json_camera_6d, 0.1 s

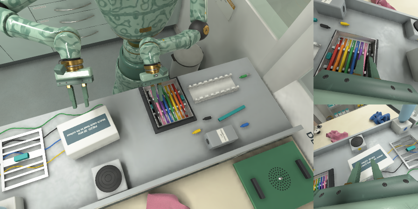R -264 -2 740, 9 95 30, -98 13 -12, 30. L 7 -25 913, 17 91 37, -94 26 -20, 12. Base. Camera 1760, 6 -43 -90
{"right": {"position": [-0.264, -0.002, 0.740], "rotation": [0.152, 0.283, -0.947, -0.984, 0.128, -0.120], "gripper": 0.030}, "left": {"position": [0.007, -0.025, 0.913], "rotation": [0.281, 0.318, -0.906, -0.945, 0.257, -0.203], "gripper": 0.012}, "base": [0.000, 0.000, 0.000]}

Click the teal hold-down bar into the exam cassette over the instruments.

{"right": {"position": [-0.263, -0.002, 0.740], "rotation": [0.153, 0.283, -0.947, -0.984, 0.129, -0.121], "gripper": 0.030}, "left": {"position": [0.018, -0.032, 0.903], "rotation": [0.232, 0.246, -0.941, -0.968, 0.153, -0.199], "gripper": 0.017}, "base": [0.000, 0.000, 0.000]}
